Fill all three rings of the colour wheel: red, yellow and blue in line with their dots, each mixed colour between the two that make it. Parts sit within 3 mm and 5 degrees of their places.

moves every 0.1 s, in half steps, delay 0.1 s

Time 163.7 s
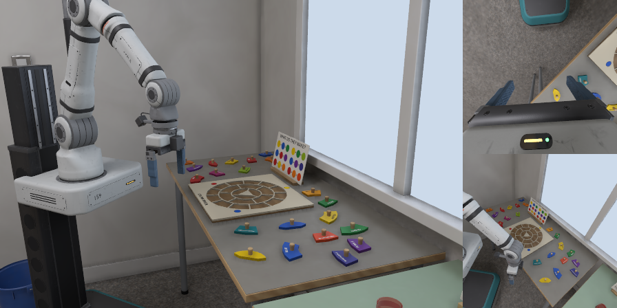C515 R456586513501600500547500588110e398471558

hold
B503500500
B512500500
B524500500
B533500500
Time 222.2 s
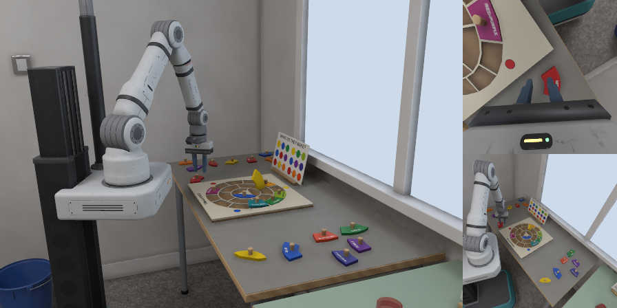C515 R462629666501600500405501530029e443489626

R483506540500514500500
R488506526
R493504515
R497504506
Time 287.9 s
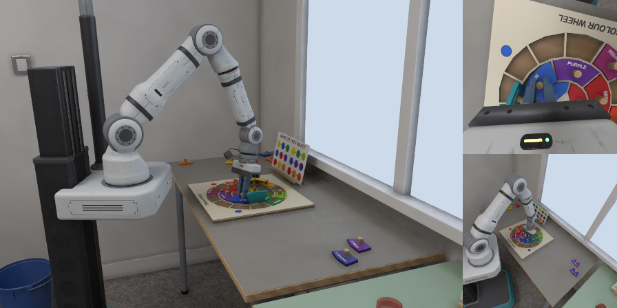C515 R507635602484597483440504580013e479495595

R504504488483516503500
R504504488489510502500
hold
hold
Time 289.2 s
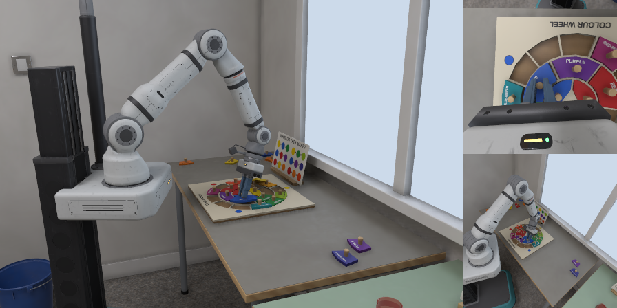C515 R507633600471593476453508588013e482498596

R498506500502508511500
hold
R500502500
hold
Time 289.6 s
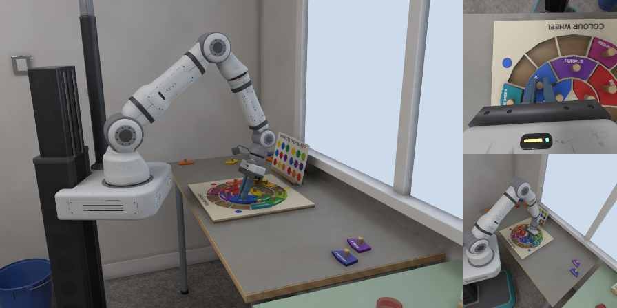C515 R507634600465591479456504590013e485500595

hold
hold
R500500500498500502500
R500502502497500506500
hold
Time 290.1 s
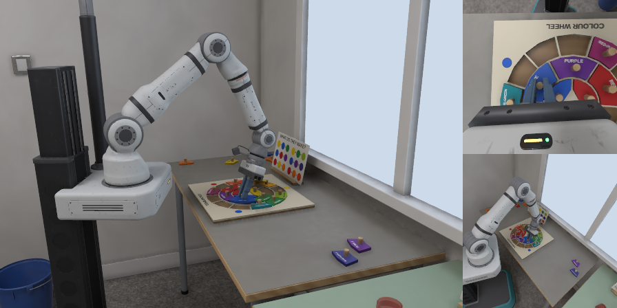C515 R507634600465591478456505590013e485501595

R500502502499498504500
R500504500
R500508500
R500508500
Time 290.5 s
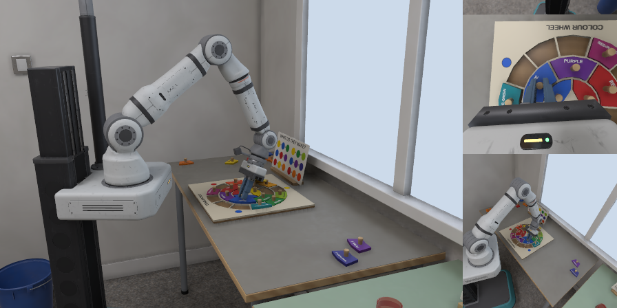C515 R507635601462590477455504589013e486503596

R500506500
R500504500
hold
hold
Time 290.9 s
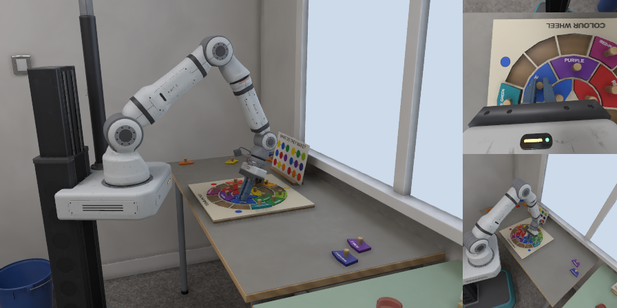C515 R507636601462590477455504589013e487503596

R500502500500500500517
hold
hold
hold
hold
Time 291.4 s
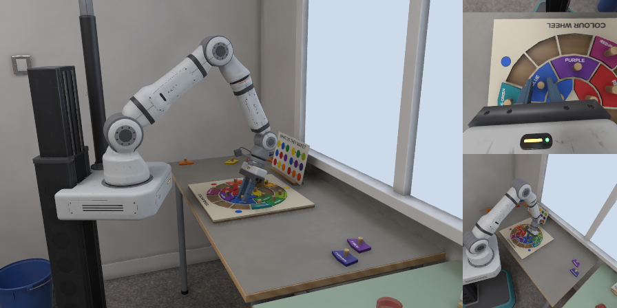C515 R507636600462590477455504589029e487503596

hold
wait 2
R498490500
R500474500
R500462500
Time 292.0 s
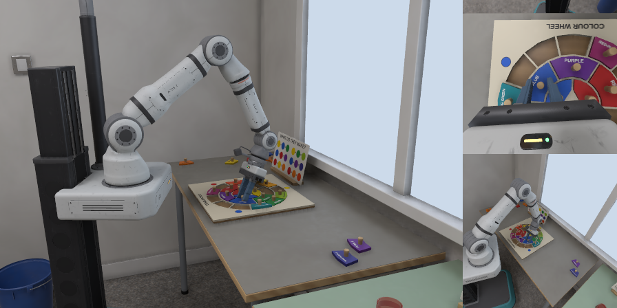C515 R507634601462590477455504589030e486502596

R505462497501502496500
R514470490504508488500
R525480482509514479500
R534490477518520464500
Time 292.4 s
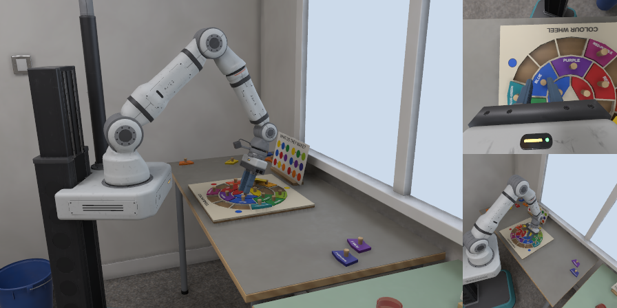C515 R509628599467592481459504591030e482497593

R540498476522526455500
R540500476517526456500
R539500474512520463500
R532502475508510479500
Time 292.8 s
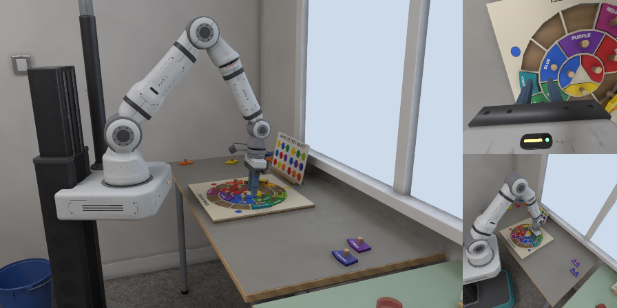C515 R518627594496600498478501597030e476488583

R526500476504504490500
R519502483
R512500488
R505500493
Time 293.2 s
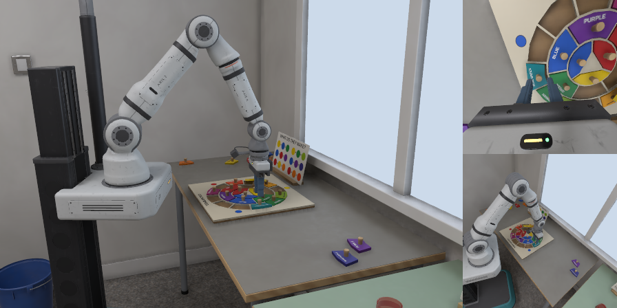C515 R522627590500600500480500598030e477488580

hold
hold
hold
R500510500490500496500
R500520498481500493500
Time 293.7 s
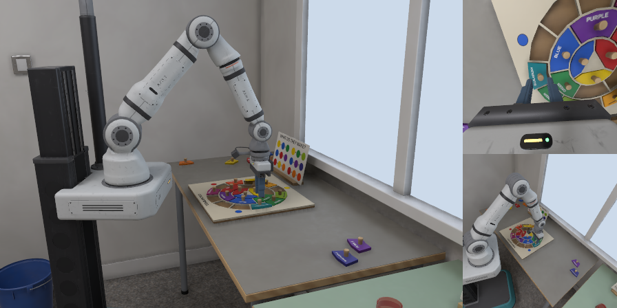C515 R523627589500600500480500598030e478489580

R502532500481500491500
R500536498485500493500
R500530498490500496500
R500520500
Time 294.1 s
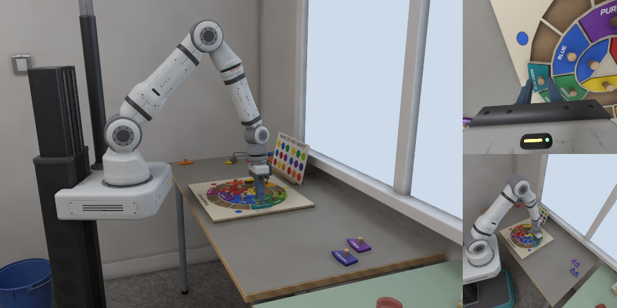C515 R523633589505599488480513597030e481493585

hold
hold
R500500500
R498500500500500500470
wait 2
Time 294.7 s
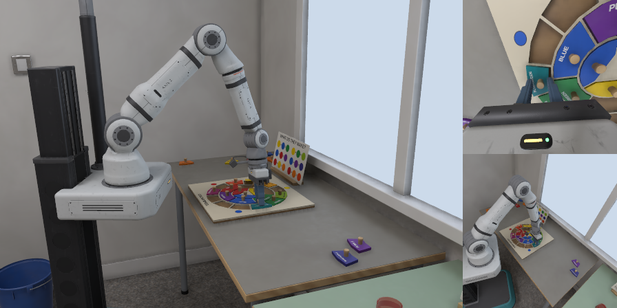C515 R523636589506599486480515597030e482494586

R500500500
hold
hold
hold
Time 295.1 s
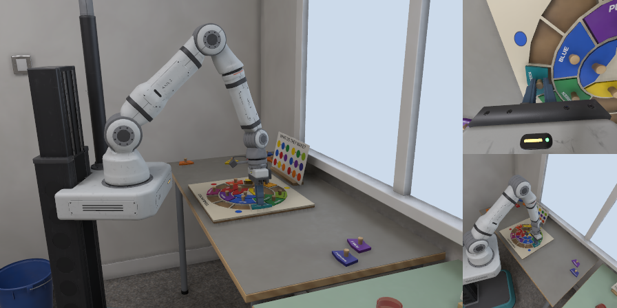C515 R523636589506599486480515597013e482494586

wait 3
R500494500506498503500
R499488504513496506500
R499488506517494507500
R499494508517494507500
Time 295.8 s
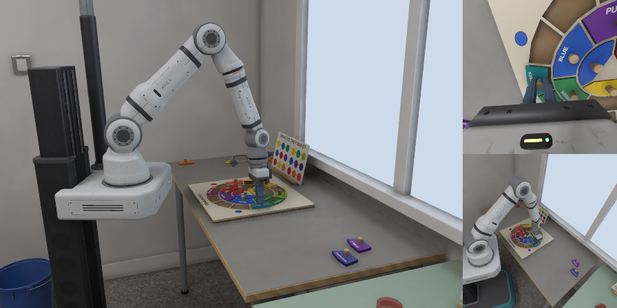C515 R523635589504599490478511597013e482494584

R499498506513496504500
R499502504508498503500
hold
hold
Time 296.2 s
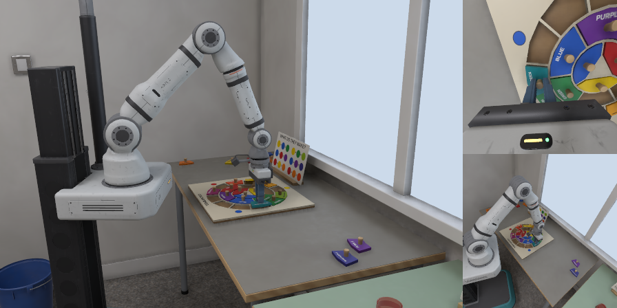C515 R523634590500600499475501597013e482493581

hold
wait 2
R500502500
R500504500
R500506500
